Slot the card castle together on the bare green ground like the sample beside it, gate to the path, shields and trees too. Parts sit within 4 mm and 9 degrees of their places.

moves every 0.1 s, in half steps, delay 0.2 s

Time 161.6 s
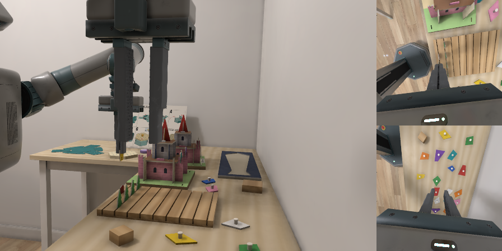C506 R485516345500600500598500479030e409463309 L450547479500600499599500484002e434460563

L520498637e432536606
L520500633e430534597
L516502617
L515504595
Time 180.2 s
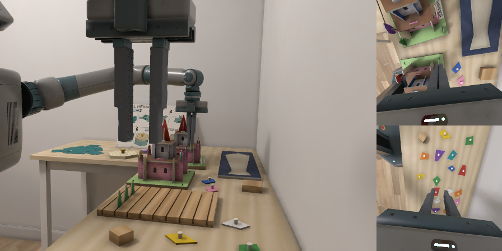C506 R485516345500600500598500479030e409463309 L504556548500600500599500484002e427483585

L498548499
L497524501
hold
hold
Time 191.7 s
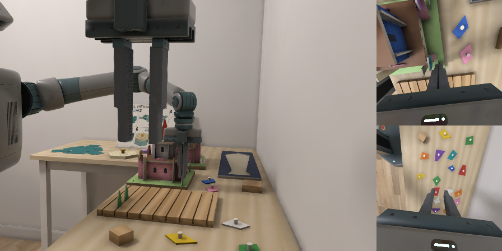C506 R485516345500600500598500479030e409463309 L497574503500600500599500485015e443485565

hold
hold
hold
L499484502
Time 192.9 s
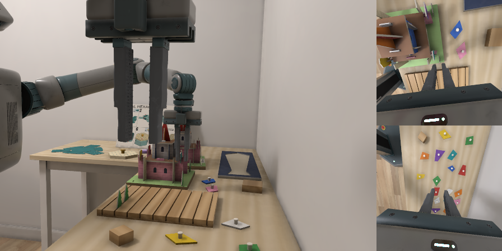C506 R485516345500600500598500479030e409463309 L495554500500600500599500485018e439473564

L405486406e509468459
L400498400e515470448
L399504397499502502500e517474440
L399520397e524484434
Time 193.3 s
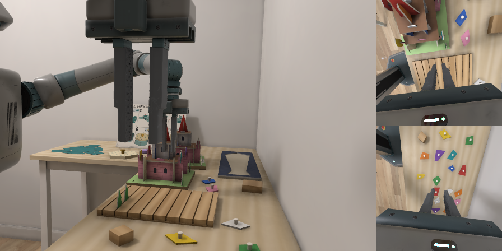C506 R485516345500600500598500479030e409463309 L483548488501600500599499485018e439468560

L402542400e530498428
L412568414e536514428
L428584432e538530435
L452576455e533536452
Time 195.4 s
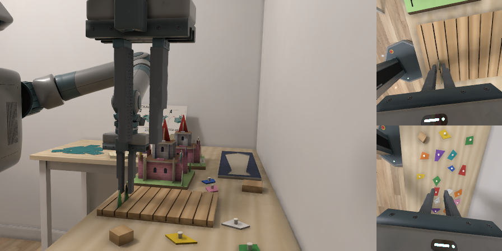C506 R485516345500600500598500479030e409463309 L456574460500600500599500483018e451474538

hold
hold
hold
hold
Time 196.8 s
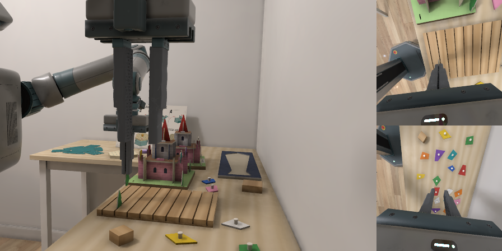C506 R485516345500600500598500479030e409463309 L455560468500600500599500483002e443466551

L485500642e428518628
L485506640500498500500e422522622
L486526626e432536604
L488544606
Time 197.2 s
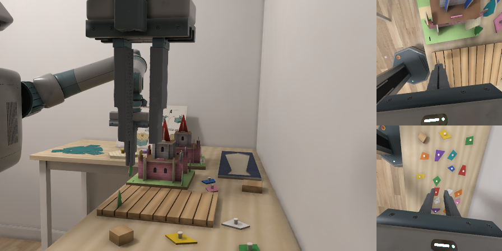C506 R485516345500600500598500479030e409463309 L454560491500600500599500484002e431469573

L491550573
L494544544
L498526520
hold
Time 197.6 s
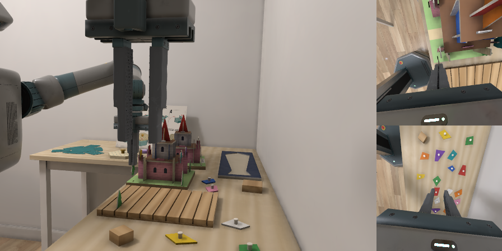C506 R485516345500600500598500479030e409463309 L452567508500600499599500484002e423476586

hold
L497500501
hold
hold
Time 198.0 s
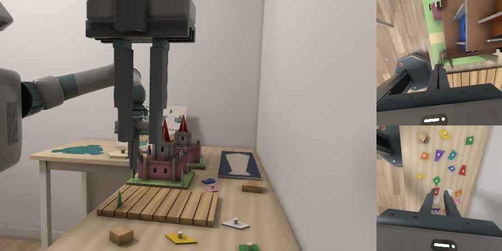C506 R485516345500600500598500479030e409463309 L452569510500600500599500484002e423477586

hold
L498502499500498500500
L496504499
L496508499
L497512501
L497514501
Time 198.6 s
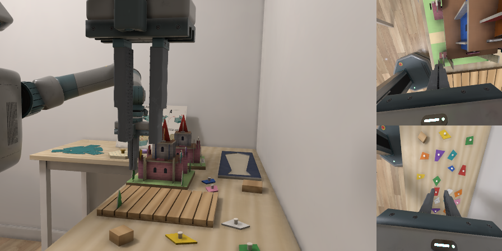C506 R485516345500600500598500479030e409463309 L452570510500600500599500485002e424477586

L499514502
L497512501
L497512501
L497508501
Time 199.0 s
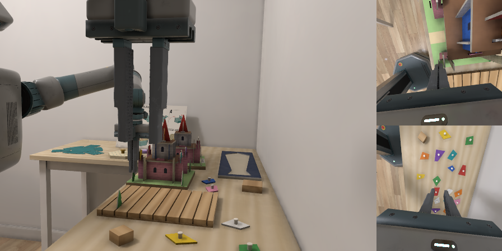C506 R485516345500600500598500479030e409463309 L452573510500600500599500485002e424479586

hold
hold
L497500501500500500516
hold
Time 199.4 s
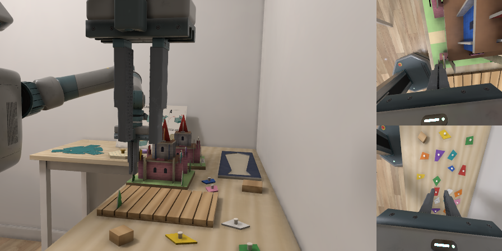C506 R485516345500600500598500479030e409463309 L452574510500600500599500485002e425480586

hold
hold
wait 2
L498486499
L498472499
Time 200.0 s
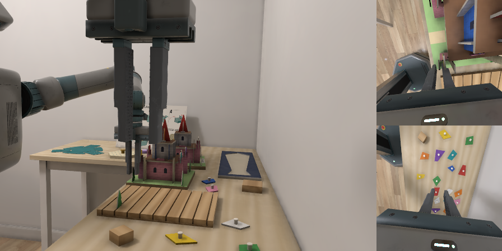C506 R485516345500600500598500479030e409463309 L452574510500600500599500485018e425480586

L499448497e491468495
L499432491
L499434470
L499450445
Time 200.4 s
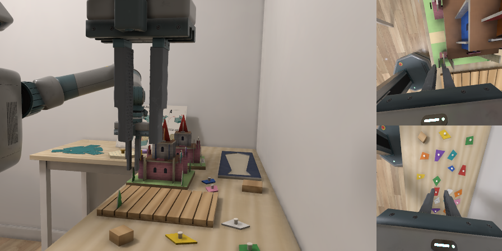C506 R485516345500600500598500479030e409463309 L452567509500600500599500485018e423475586

L502472412
L503486387500502500500e571472399
L505496371e577474380
L503498364e574476371
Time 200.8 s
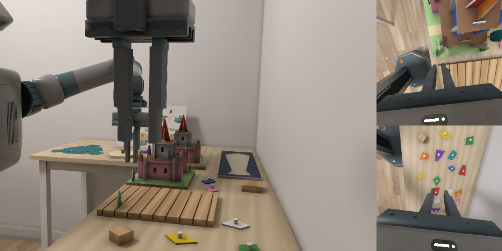C506 R485516345500600500598500479030e409463309 L452561496500600500599500485018e430470575

L501500361
L503498364
L503500364498502499500
L503500368e544500371
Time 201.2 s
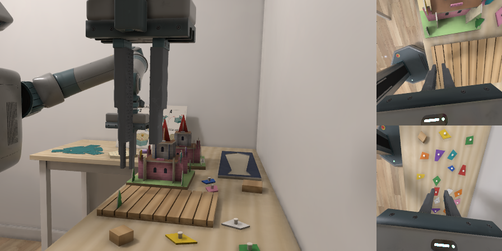C506 R485516345500600500598500479030e409463309 L453561473500600501599500484018e442466552

L501508382e536504383
L500518403e530514402
L500526437e524522434
L499530466e516520459
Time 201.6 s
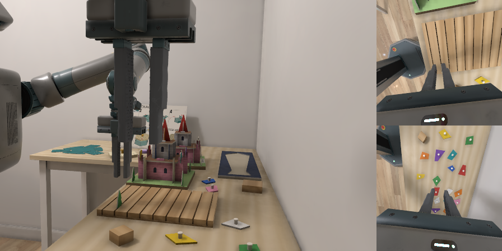C506 R485516345500600500598500479030e409463309 L454562452500600501599500484018e449466532

L500520487e510518482
Le505510491
L498502499
hold
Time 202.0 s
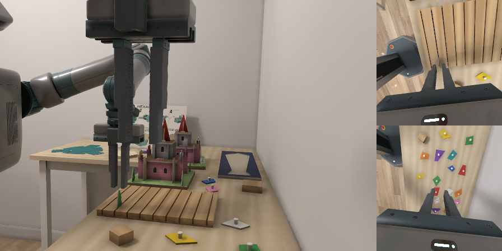C506 R485516345500600500598500479030e409463309 L454566447500600500599500484018e451469527

hold
L497504503
L497514503
L497528503
L497538503500502500500
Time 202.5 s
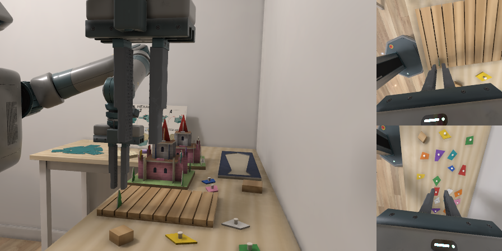C506 R485516345500600500598500479030e409463309 L454567447500600500599500484018e451469527

L497536501
L497528501
L499514502
hold
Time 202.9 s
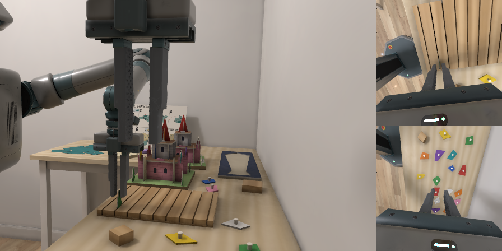C506 R485516345500600500598500479030e409463309 L454573447500600500598500483018e453473526

hold
L497500501
L497500501500500500482
hold
hold
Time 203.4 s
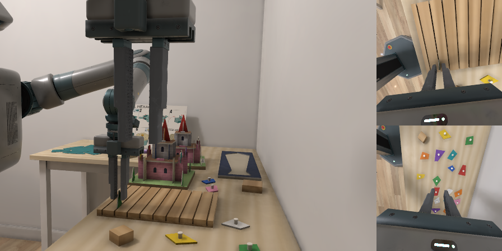C506 R485516345500600500598500479030e409463309 L454574447500600500598500483018e453474526

hold
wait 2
L497484501
L497468501
L497436503e485462508
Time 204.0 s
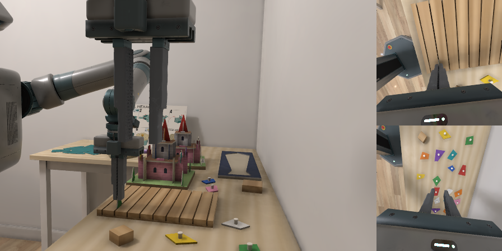C506 R485516345500600500598500479030e409463309 L454574447500600500598500483002e453474526

L497408510e475446517
L493380527e464432539
L486368550e454432563
L479374584e446440594
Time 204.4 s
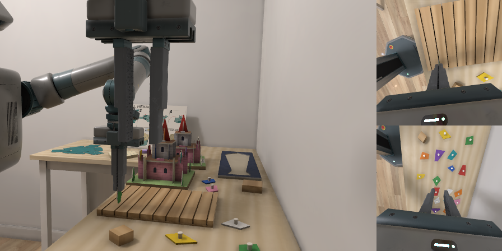C506 R485516345500600500598500479030e409463309 L454563448500600500598500483002e449465529

L472392611e439454615
L470426631e437474629
L471456640502498501500e435494632
L474480643e435512632
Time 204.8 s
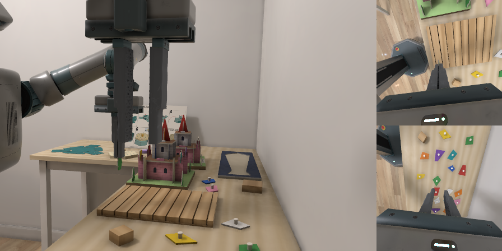C506 R485516345500600500598500479030e409463309 L450543462501600499598499483002e439456548

L480492643e434524632
L487498643e430534629
L491500642e424540622
L499502643e420546615
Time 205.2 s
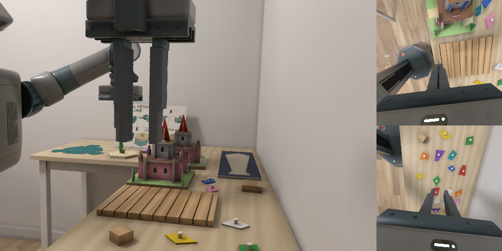C506 R485516345500600500598500479030e409463309 L447539486500600499599499483002e427459571

L506500643502498501500e416548607
L513500641e418550597
L519500641e419552587
L525500641e423552576
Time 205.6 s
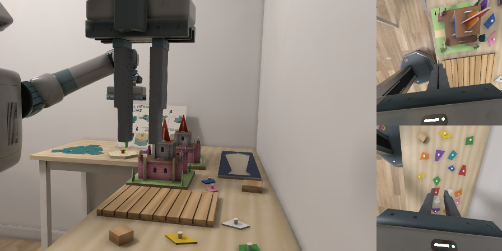C506 R485516345500600500598500479030e409463309 L447539510500600499599500484002e412467591

L532500641e428550565
L536500640e436546553
L538506635e446540541
L536522615
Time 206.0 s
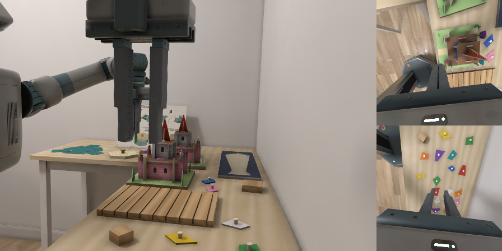C506 R485516345500600500598500479030e409463309 L452539534500600499599500484002e399476603

L529546592
L519580559
L511606531
L504618512
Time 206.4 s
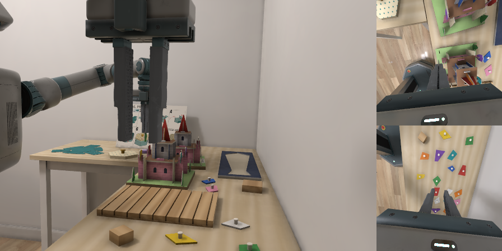C506 R485516345500600500598500479030e409463309 L457542551500600499599500484002e394481607

L501614504e509540505
L497590501e508528502
L498562499
L499532497
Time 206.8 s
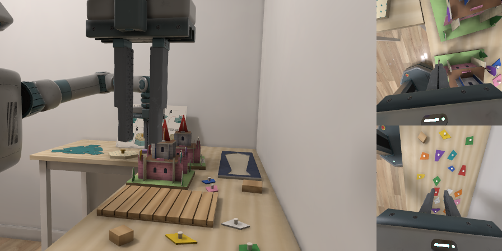C506 R485516345500600500598500479030e409463309 L459564555500600500599501484002e394490609

hold
L498502499
hold
hold
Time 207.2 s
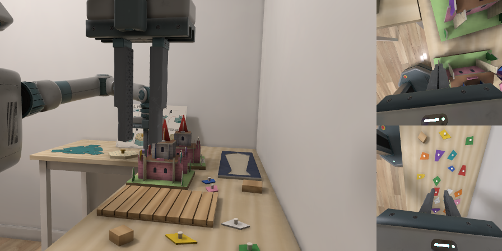C506 R485516345500600500598500479030e409463309 L459570555500600500599500484002e394491609

L498500499500498500500
hold
L498504499
L497508501
L497512501
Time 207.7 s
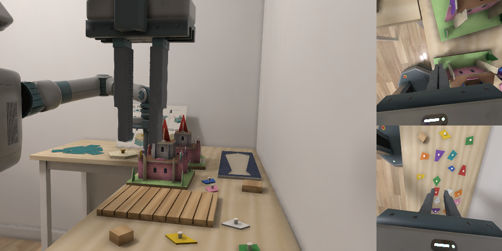C506 R485516345500600500598500479030e409463309 L459570555500600500599500485002e394492609

L498512499
L498512499
L498512499
L498514499
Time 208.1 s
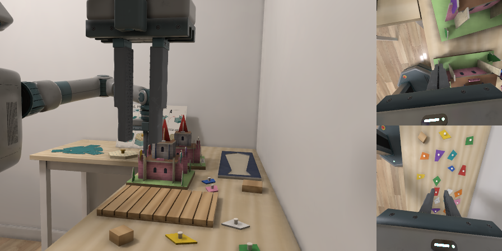C506 R485516345500600500598500479030e409463309 L459572555500600500599500485002e395493610

L498510499
hold
hold
L498500499500500500516
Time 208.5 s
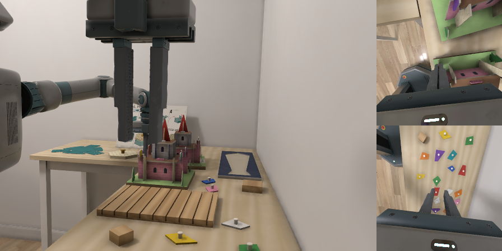C506 R485516345500600500598500479030e409463309 L459574555500600500599500485002e395493610

hold
hold
L497498501
hold
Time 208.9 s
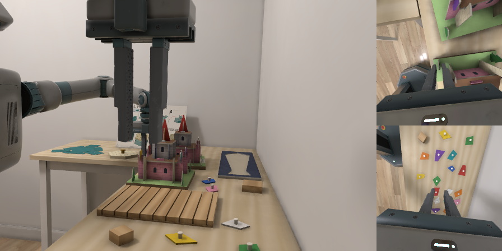C506 R485516345500600500598500479030e409463309 L459574555500600500599500485018e395493610

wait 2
L498486499
L498470499
L497438501500504500500
L497408503500512500500e490468499
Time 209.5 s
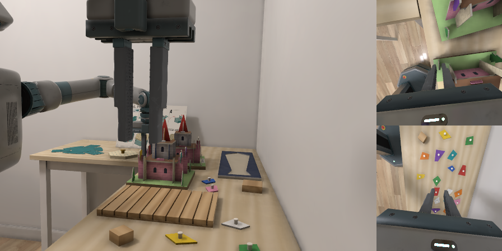C506 R485516345500600500598500479030e409463309 L459573555500600500599500485018e395493610

L495382509500526500500e486458498
L492366512500542500500e484456497
L490358518500556500500e484458497
L489358520500568500500e487460496
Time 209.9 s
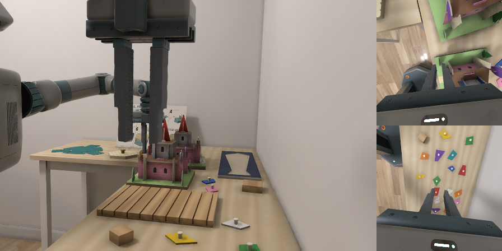C506 R485516345500600500598500479030e409463309 L459558556500600500597500476018e392487610

L488364523500572500500e492462493
L488378523500574500540e494466492
L488406523502576501540
L489436522502574501540
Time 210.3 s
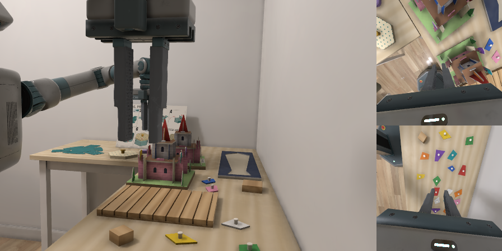C506 R485516345500600500598500479030e409463309 L457534560501600500581499441018e389481609

L489466520500566500540
L490486518500554500530
L492496512500538500500
L496498507500524500500
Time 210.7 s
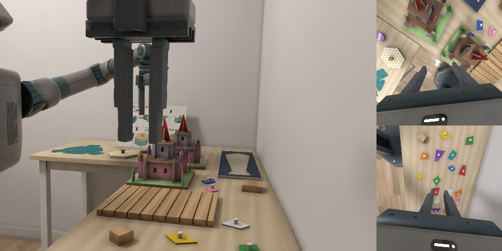C506 R485516345500600500598500479030e409463309 L455524563500600500550500413099e387480610

hold
hold
hold
hold
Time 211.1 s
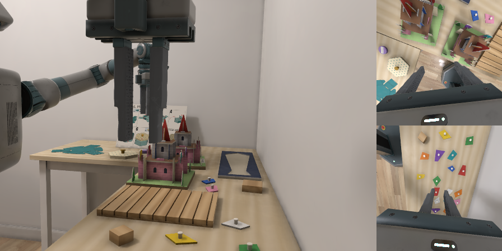C506 R485516345500600500598500479030e409463309 L455523565500600500537499407099e387481610

hold
hold
hold
hold
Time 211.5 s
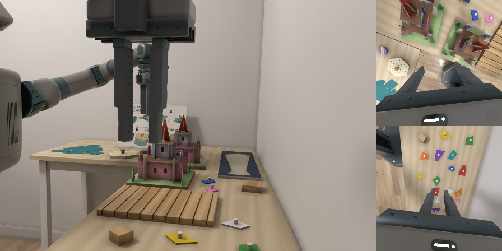C506 R485516345500600500598500479030e409463309 L455524565500600500537500407099e387481610

hold
hold
hold
hold
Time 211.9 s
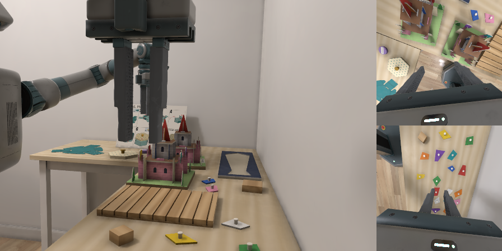C506 R485516345500600500598500479030e409463309 L455524565500600500537500407099e387481610

done
